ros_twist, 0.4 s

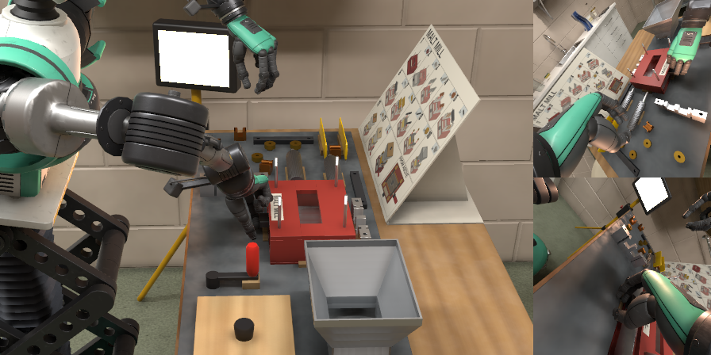R 405 -18 37, 29 0 -96, 1 100 0, 17, tips 15 31 124, 23 63 125, 6 63 125, -10 40 66, -21 39 60. L 416 264 205, 0 -1 -100, -82 58 0, 17, tips 15 -31 124, 24 -63 125, 6 -64 125, -10 -40 66, -21 -39 59. Base. Camera 385 -1299 858, 3 87 -49, 100 -4 0

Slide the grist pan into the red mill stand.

right_twist: {linear: {x: 0.000, y: 0.000, z: 0.000}, angular: {x: 0.00, y: 0.00, z: 0.00}}
right_gripper: {position: 0.018}
right_thumb: {thumb_x: 0.000, thumb_y: 0.000, thumb_z: 0.000}
right_index: {index_x: 0.000, index_y: 0.000, index_z: 0.000}
right_middle: {middle_x: -0.001, middle_y: 0.002, middle_z: 0.001}
right_ring: {ring_x: 0.000, ring_y: 0.000, ring_z: 0.000}
right_little: {little_x: 0.000, little_y: 0.000, little_z: 0.000}
left_twist: {linear: {x: 0.000, y: 0.000, z: 0.000}, angular: {x: 0.00, y: 0.00, z: 0.00}}
left_gripper: {position: 0.064}
left_thumb: {thumb_x: 0.001, thumb_y: 0.100, thumb_z: -0.001}
left_index: {index_x: -0.018, index_y: -0.098, index_z: -0.003}
left_middle: {middle_x: -0.001, middle_y: 0.050, middle_z: -0.110}
left_ring: {ring_x: 0.000, ring_y: 0.000, ring_z: 0.000}
left_little: {little_x: 0.000, little_y: 0.000, little_z: 0.000}
cmd_vel: {linear: {x: 0.000, y: 0.000}, angular: {z: 0.000}}
